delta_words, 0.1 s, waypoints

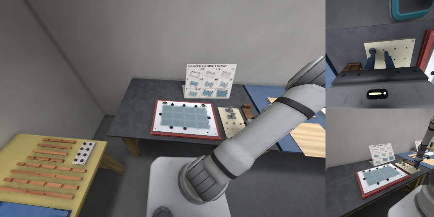R 570 673 339, -1 100 -1, -100 -1 9, 27. Base. Camera 738, 0 78 63, 100 0 0

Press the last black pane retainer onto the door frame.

R right 23 down 5 near 1 tipaway 0
